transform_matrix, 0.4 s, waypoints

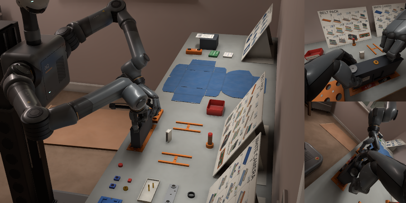R 514 -99 937, 1 0 -100, -14 99 -1, 19, tips 17 22 107, 26 70 109, 6 44 75, -13 40 67. L 516 49 918, -1 -50 -86, -100 3 -1, 34, tips 17 -19 124, 26 -70 124, 6 -70 124, -14 -43 56. Base. Camera 929 -1412 1789, -23 85 -47, 97 24 -3
right matrix: -0.990 -0.144 0.005 0.514 -0.144 0.990 -0.005 -0.099 -0.005 -0.005 -1.000 0.937; gripper: 0.019; thumb: 0.017 0.022 0.107; index: 0.026 0.070 0.109; middle: 0.006 0.044 0.075; ring: -0.013 0.040 0.067
left matrix: -0.032 -0.999 -0.012 0.516 -0.863 0.034 -0.504 0.049 0.504 -0.006 -0.864 0.918; gripper: 0.034; thumb: 0.017 -0.019 0.124; index: 0.026 -0.070 0.124; middle: 0.006 -0.070 0.124; ring: -0.014 -0.043 0.056
base: 0.000 0.000 0.000

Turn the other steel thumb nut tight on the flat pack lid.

right matrix: -0.598 -0.802 -0.003 0.511 -0.802 0.598 -0.005 -0.096 0.006 0.000 -1.000 0.936; middle: 0.006 0.044 0.074; ring: -0.013 0.040 0.066
left matrix: -0.029 -1.000 -0.009 0.516 -0.868 0.030 -0.495 0.049 0.495 -0.007 -0.869 0.916; gripper: 0.019; thumb: 0.019 -0.052 0.114; index: 0.025 -0.055 0.120; middle: 0.006 -0.053 0.118; ring: -0.013 -0.043 0.057
